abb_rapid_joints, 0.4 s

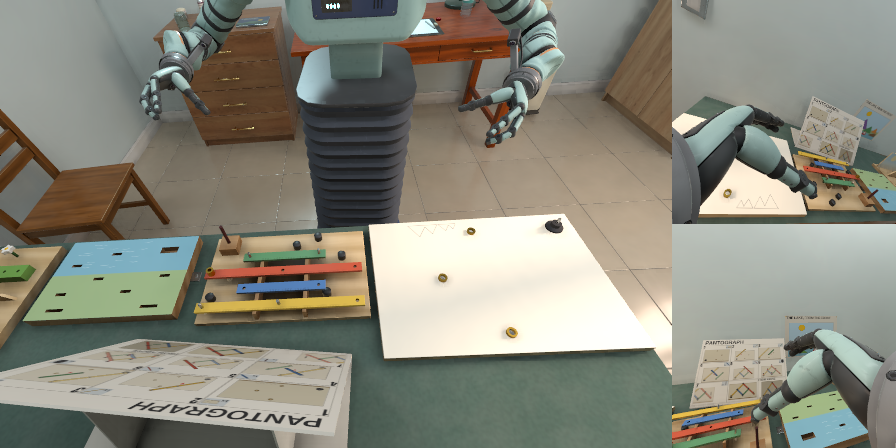R joints -32 43 18 143 39 -30 75, 350 -322 1098, 65 55 -52, 76 -49 43, 81, tips 13 -10 103, 18 89 104, 3 90 105. L joints -21 49 3 134 78 -29 63, 354 235 1063, 28 -91 -30, -96 -29 0, 81, tips 13 10 103, 18 -89 104, 3 -89 105. Torso joints 343. Base. Camera 881 29 1380, -65 -9 -75, -6 100 -7
T_ROB_R: MoveAbsJ [-32.3,43.1,17.9,142.6,38.7,-29.7,75.1], vmax, fine, tool0;
T_ROB_R: g_MoveTo 80.6;
T_ROB_R: Set_thumb [12.6,-10.3,103.3];
T_ROB_R: Set_index [17.8,89.0,104.3];
T_ROB_R: Set_middle [3.4,89.6,105.3];
T_ROB_L: MoveAbsJ [-21.4,49.0,3.1,134.4,78.5,-29.2,62.9], vmax, fine, tool0;
T_ROB_L: g_MoveTo 80.6;
T_ROB_L: Set_thumb [12.7,10.3,103.3];
T_ROB_L: Set_index [17.8,-89.0,104.3];
T_ROB_L: Set_middle [3.4,-89.5,105.3];
Set_torso [343.4];
Set_base [0.0,0.0,0.0];

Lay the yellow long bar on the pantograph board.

T_ROB_R: MoveAbsJ [-31.4,42.5,17.4,143.1,38.3,-31.3,75.6], vmax, fine, tool0;
T_ROB_L: MoveAbsJ [-21.4,49.8,3.1,133.5,80.3,-28.2,61.1], vmax, fine, tool0;
Set_base [-15.1,-25.6,-5.4];
